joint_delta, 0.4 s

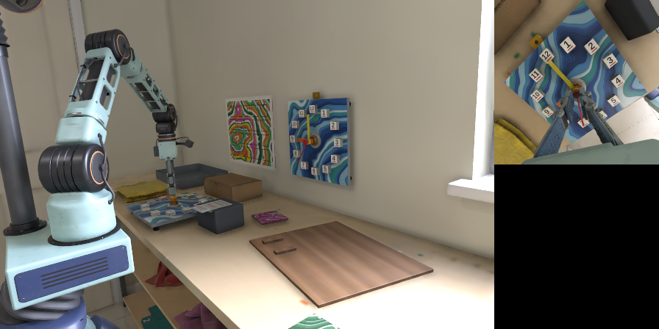R joints -52 34 -6 93 4 53 68, 389 389 96, 0 0 -100, -41 -91 0, 14. Torso joints 307. Base. Camera -68 -820 404, 54 82 -18, 83 -56 -7

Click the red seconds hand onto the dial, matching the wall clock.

R500500500498500503500512 B500500500
